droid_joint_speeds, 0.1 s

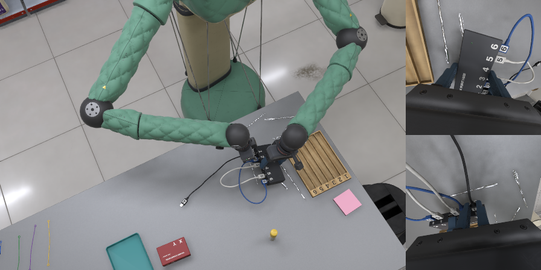R joints 48 65 -63 117 -105 73 158, 658 -327 77, 9 23 -97, -94 35 0, 15. L joints 60 5 -74 81 -110 80 53, 736 -282 64, -9 -34 -94, -27 -90 35, 70. Torso joints 837. Camera 1145 -765 1692, -37 19 -91, 57 82 -6

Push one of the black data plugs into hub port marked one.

[-0.01, 0.01, 0.00, 0.01, -0.02, -0.02, 0.00, 1.00, 0.00, 0.00, 0.00, 0.00, 0.00, 0.00, 0.00, 0.46, 0.000]
